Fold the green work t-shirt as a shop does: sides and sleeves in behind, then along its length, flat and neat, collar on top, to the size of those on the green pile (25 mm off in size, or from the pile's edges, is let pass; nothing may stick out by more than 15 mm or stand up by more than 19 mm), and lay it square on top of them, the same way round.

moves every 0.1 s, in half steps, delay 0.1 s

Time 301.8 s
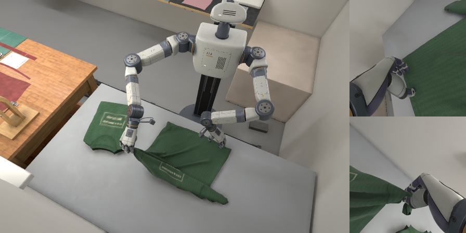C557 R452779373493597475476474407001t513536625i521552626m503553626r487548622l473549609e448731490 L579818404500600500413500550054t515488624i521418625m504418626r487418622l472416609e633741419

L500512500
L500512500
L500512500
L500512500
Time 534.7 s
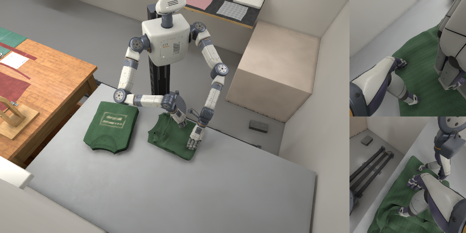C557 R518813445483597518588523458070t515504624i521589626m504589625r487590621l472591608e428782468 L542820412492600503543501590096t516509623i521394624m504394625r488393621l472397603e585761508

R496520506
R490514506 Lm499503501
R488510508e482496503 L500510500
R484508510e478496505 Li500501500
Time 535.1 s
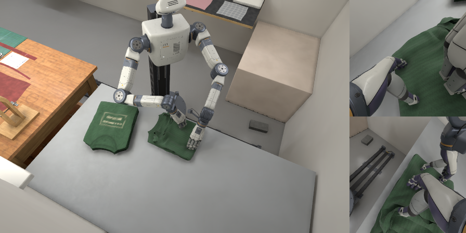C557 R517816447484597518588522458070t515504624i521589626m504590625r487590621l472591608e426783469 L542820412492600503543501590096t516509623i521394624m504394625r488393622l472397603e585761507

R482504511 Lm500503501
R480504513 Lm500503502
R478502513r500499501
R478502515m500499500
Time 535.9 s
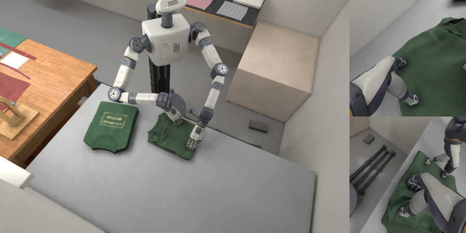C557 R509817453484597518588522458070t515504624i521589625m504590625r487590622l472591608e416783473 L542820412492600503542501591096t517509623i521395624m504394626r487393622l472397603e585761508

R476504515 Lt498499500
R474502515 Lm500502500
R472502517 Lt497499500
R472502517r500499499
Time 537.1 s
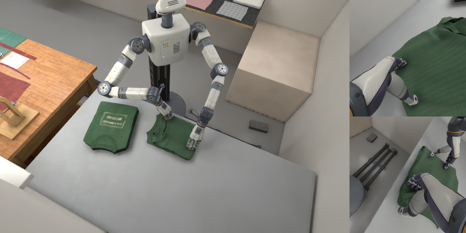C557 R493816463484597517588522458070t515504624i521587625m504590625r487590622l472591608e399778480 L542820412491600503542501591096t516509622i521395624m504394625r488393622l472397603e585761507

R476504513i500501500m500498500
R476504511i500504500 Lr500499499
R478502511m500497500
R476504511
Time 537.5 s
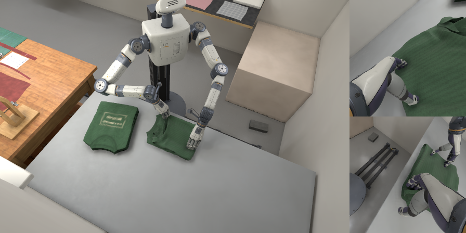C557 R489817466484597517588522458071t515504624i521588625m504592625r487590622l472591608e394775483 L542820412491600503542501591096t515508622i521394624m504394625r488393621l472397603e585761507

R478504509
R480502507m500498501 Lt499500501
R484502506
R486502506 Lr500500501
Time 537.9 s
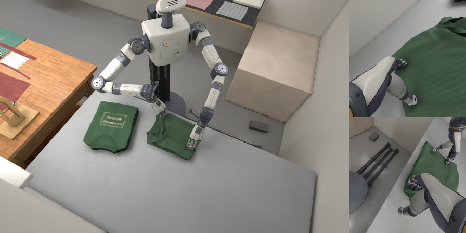C557 R484817468484597518588522458070t515504624i521589625m504588625r487590622l472591608e390772486 L542820412491600503542501591096t514508623i521394624m504394625r488393621l472397603e585761507

R492502504
R496502500 Lt500500499
Rm500500499
hold
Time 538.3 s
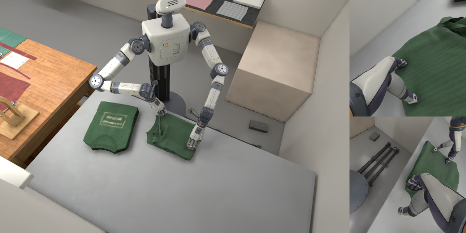C557 R483817469484597518588522458070t515504624i521589625m504588626r487590622l472591608e388771486 L542820412492600503542501591096t515508623i521394624m504394625r488393622l472397603e585761507

Lt500499501m500500501
hold
hold
Lr499500500
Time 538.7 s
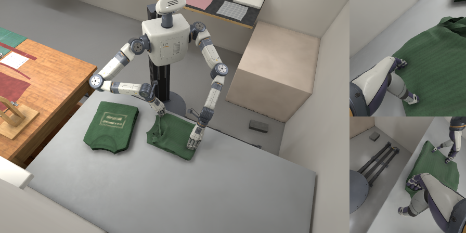C557 R483817469484597518588522458070t515504624i521589625m504589625r487590622l472591608e388771486 L542820412492600503542501591096t515508624i521394624m504394626r488393622l472397603e585761507

Rm500500501 Lt500500499
Rr501500499 Lm500500499
hold
Lt500499501r500501499
hold
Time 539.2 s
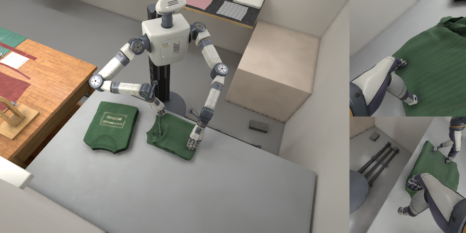C557 R483817469484597518588522458070t515504624i521589625m504589626r488590621l472591608e388771486 L542820412492600503543501591096t515508622i521394624m504394625r487393622l472397603e585761507

Rm501500500r499500501 Lm499501501
hold
Rm500500499 Lt500500499i500501500
Lr500500501
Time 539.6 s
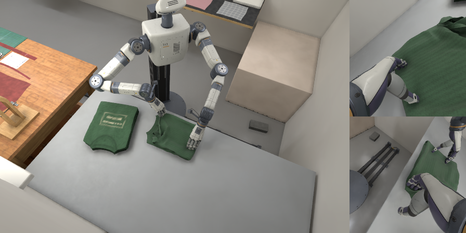C557 R483817469484597518588522458070t515504624i521589625m504589625r487590622l472591608e388771486 L542820412492600503543501590096t515508623i521394624m504394625r487394621l472397603e585760507

hold
Rr500499500
Lm499500501
Lt501500501r501500500
hold
Rm500500501
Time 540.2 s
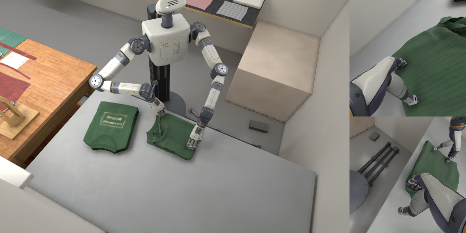C557 R483817469484597518588522458070t515504624i521589625m504589625r487590622l472591608e388771486 L542820412492600503543501590096t516508623i521395624m504394625r488393622l472397603e585761507

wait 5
Lr499500500
hold
Rr501499499
hold
Lr500499500
hold
Rr499500501
Rm500500499
hold
Lt500500499m500499500
hold
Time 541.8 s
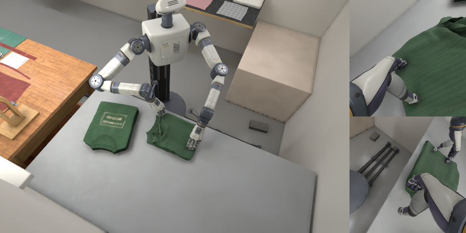C557 R483817469484597518588522458070t515504624i521589625m504590625r487590622l472591608e388771486 L542820412492600503543501590096t516508623i521395624m504394625r487393622l472397603e585761507

hold
Rm500500501 Lr500500499
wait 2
Lm499500500
hold
Lr500501501
Rm500499500r500501500 Lt500500501
hold
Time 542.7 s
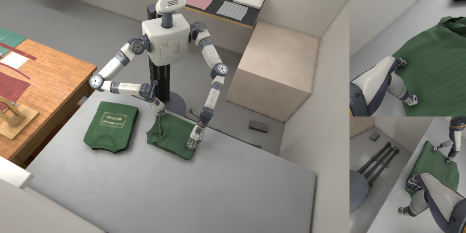C557 R483817469484597518588522458070t515504624i521589625m504590625r487590622l472591608e388771486 L542820412492600503543501590096t516508622i521395624m504393625r487393621l472397603e585761507

Lm500500501
hold
Rr500499500 Li500499500
hold
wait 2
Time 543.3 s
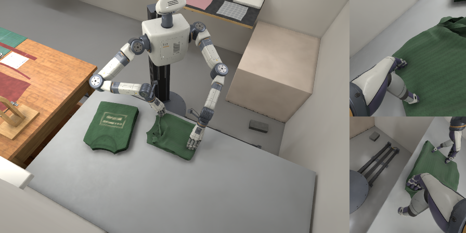C557 R483817469484597518588522458070t515504624i521589625m504589625r487590622l472591608e388771486 L542820412492600503543501590096t516508623i521394624m504394625r487393622l472397603e585761507

hold
hold
Lm499500500
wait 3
Lr500499500
R500500498
R498490498m501500500
R496478496
R494470492
R492466484
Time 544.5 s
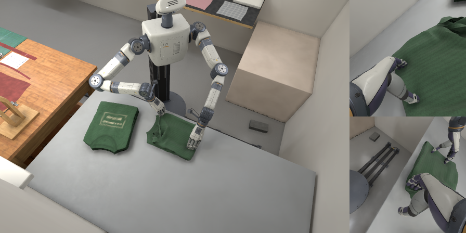C557 R482814469484597518588522458070t515504624i521589625m505589625r487590622l472591608e388769486 L542820412492600503543501590096t516508623i521394624m504394625r487393622l472397603e585761507

R489466476m499500500
R491466468 Lm499500501r500501500
R491470460
R491472452
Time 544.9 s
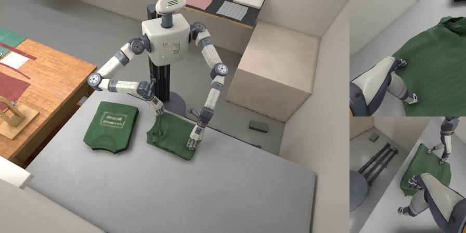C557 R480807464484597518588523458070t515504624i521589625m504589625r487590622l472591608e387766484 L542820412492600503543501590096t516508623i521394624m504394625r487393622l472397603e585760507

R492478446
R496482440
R498488438
R500490436
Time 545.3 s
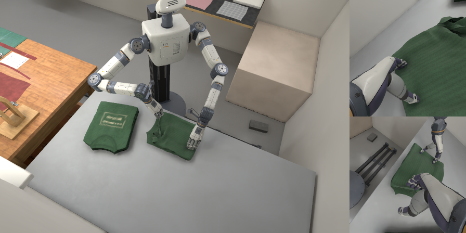C557 R479802453484597518588523459070t515504624i521589625m504589625r487590622l472591608e390766481 L542820412492600503543501590096t516508623i521394624m504394626r487394622l472397603e585761507

R504492434 Lm500499500r500499500
R508496434
R510498434
R512500434
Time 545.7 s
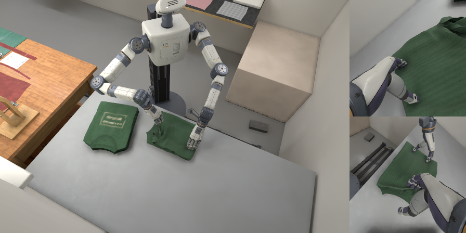C557 R479800440484597518588523459070t515504624i521589625m504589625r487590622l472591608e396768476 L542820412492600503543501590096t516508623i521394624m504393625r487393622l472397603e585761507

R514504436
R516506438
R513504458
hold
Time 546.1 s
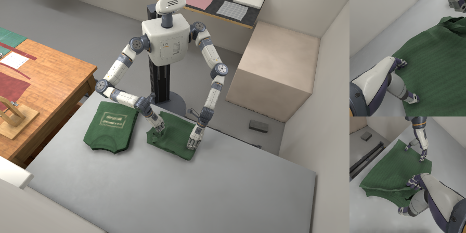C557 R482801427484597518588523459070t515504624i521589625m504589625r487590622l472591608e404769472 L542820412492600503543501591096t516508623i521394624m504393625r488393622l472397603e585760507

Lm499500500r500501500
hold
hold
hold
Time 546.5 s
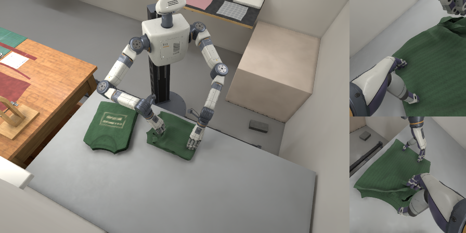C557 R482801427484597518588523458070t515504624i521589625m504589625r487590622l472591608e404769472 L542820412492600503543501590096t516508623i521394624m504394625r488393622l472397603e585761507

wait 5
Lm500500501
Lr500500499
hold
hold
Lr500500501
hold
hold
hold
Lm499500500
hold
R502502494
R511506476500498500500
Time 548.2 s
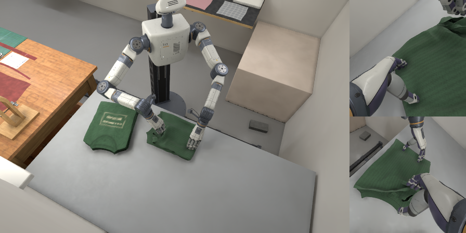C557 R482801427484597518588523458070t515504624i521589625m504589625r487590622l472591608e404769471 L542820412492600503543501590096t516508623i521394624m504394625r488393622l472397603e585761507

R521508455498498500500
R526510445
R529512447
R529514455
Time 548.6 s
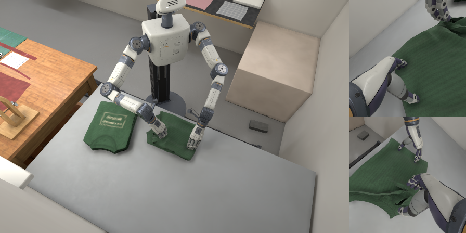C557 R487802417483597517588522459070t515504624i521589625m504589625r487590622l472591608e412770467 L542820412492600503543501590096t516508623i521394624m504394625r488393622l472397603e585760507

R531514461
R531514465 Lr500500499
R529516471
R527516477
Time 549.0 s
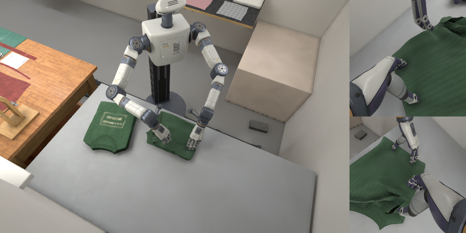C557 R493805410483597517588522459070t515504624i521589625m504589625r487590622l472591608e421771464 L542820412492600503543501590096t516508623i521394624m504394625r487393621l472397603e585760507

R525514481
Lt501500499r500500501
R506504496
Lm500499501
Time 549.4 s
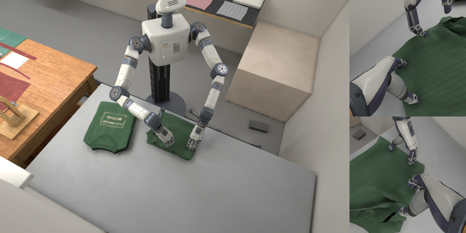C557 R497807408483597517588522459070t515504624i521589625m504589625r487590622l472591608e425771463 L542820412492600503543501590096t516508622i521394624m504394625r487393622l472397603e585761507

hold
hold
hold
Lm499500500
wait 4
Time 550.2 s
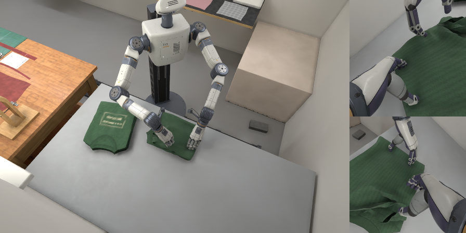C557 R496807408483597517588522459070t515504624i521589625m504589625r487590622l472591608e425771463 L542820412492600503543501590096t516508622i521394624m504393625r488393622l472397603e585761508

hold
hold
Lt500500501
hold
hold
Lm499500500
hold
Lt500500499r500500499
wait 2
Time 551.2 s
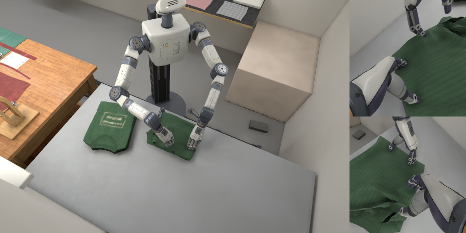C557 R496807408483597517588522459070t515504624i521589625m504589625r487590622l472591608e425771463 L542820412492600503543501590096t516508623i521394624m504393625r487393621l472397603e585761507

hold
hold
Lr500501501
Lm499501501
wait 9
Lm500500501r500500501
hold
hold
hold
Lr500500499
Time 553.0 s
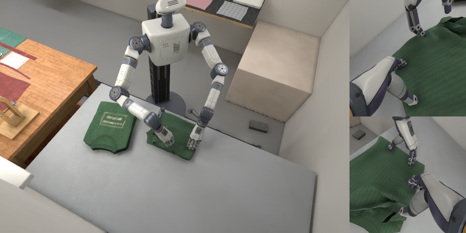C557 R496807408483597517588522459070t515504624i521589625m504589625r487590622l472591608e425771463 L542820412492600503543501590096t516508622i521394624m504394626r488393622l472397603e585761508

hold
R502506498
R502512498502502500500 Lm499500500
R502518498
R502518498
R502520500
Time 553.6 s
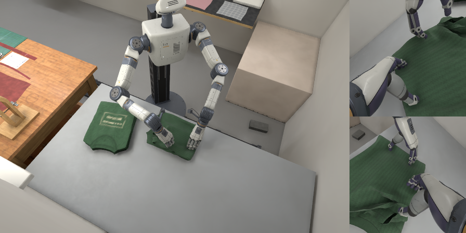C557 R497809408484597518588523458070t515504624i521589625m504589625r487590622l472591608e425772463 L542820412492600503543501590096t516508622i521394624m504394625r488393621l472397603e585761508

R502520500
R500522500
R500520500 Lt501500500
R498522502
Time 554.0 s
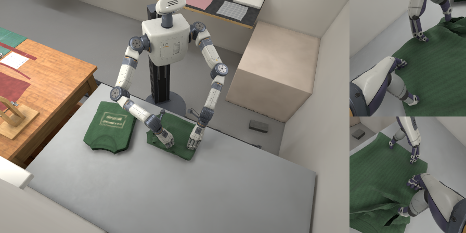C557 R497813409484597518588523458070t515504624i521589625m504589625r487590622l472591608e425774464 L542820412492600503543501590096t516508622i521394624m504393625r488393621l472397603e585761508

R496522504
R490518506 Lm499501500
R484512508
R478508509
